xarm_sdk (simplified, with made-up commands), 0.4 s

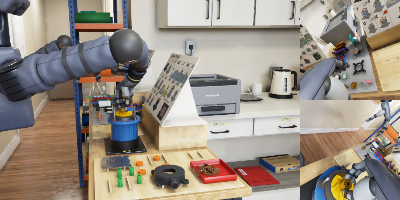R 476 -81 173, 0 3 -100, -7 100 3, 18, tips 14 29 124, 24 62 125, 6 62 125, -10 41 57, -21 40 52. L 471 305 240, 0 0 -100, -100 0 0, 96, tips 15 12 123, 21 -106 124, 4 -106 125, -13 -107 122, -28 -104 102. Base. Camera -62 -1149 446, 52 83 -20, 85 -53 -1
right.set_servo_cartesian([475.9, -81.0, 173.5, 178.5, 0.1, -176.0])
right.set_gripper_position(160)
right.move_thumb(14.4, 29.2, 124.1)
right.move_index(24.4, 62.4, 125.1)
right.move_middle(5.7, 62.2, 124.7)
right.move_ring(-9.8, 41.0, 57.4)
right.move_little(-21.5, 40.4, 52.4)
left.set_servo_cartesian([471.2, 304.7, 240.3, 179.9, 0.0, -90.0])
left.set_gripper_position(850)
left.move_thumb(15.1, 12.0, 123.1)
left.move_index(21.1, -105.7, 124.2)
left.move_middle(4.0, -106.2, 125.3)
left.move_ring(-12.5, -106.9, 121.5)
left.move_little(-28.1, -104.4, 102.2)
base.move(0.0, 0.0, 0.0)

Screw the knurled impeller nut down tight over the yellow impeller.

right.set_servo_cartesian([475.0, -80.0, 173.4, 177.6, 0.5, -207.9])
right.set_gripper_position(30)
right.move_thumb(16.8, 41.1, 120.3)
right.move_index(23.2, 56.2, 123.3)
right.move_middle(5.9, 57.9, 123.4)
right.move_ring(-10.7, 42.6, 55.9)
right.move_little(-21.7, 42.1, 50.7)
left.set_servo_cartesian([471.4, 305.2, 240.0, 180.0, 0.0, -90.0])
base.move(0.0, 0.3, 0.0)
